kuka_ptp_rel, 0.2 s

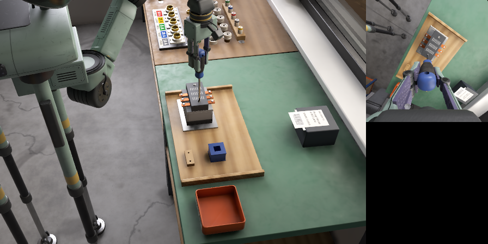R joints -50 124 57 103 47 108 -4, 567 -108 274, 0 0 -100, 92 39 0, 31. Torso joints 600. Base. Camera 219 -1094 1012, 20 69 -69, 96 -30 -1

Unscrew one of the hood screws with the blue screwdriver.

PTP_REL {A1 0.21, A2 -0.09, A3 0.02, A4 -0.22, A5 0.35, A6 0.15, A7 -25.62}
GRIP(21.6)
